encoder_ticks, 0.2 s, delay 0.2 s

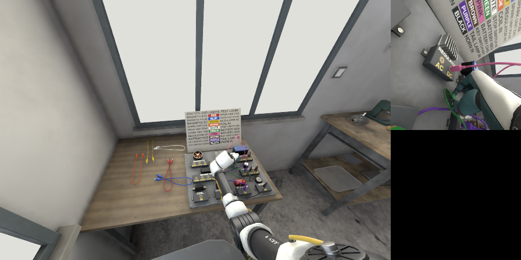R joints 20 6 64 -37 -62 25, 502 -394 29, -22 -47 -86, 91 -42 0, 0, tips 15 37 124, 16 59 125, 7 45 63, -10 43 56, -22 42 51. Torso joints 443. Base. Camera 66 -9 740, 76 -20 -62, -25 -97 1
2275,2118,2778,1626,1338,2330,0,15,37,124,16,59,125,7,45,63,-10,43,56,-22,42,51,443,0,0,2048

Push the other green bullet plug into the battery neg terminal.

2298,2099,2698,1507,1342,2353,0,16,44,122,17,52,123,6,45,63,-10,43,56,-21,42,51,443,0,0,2048
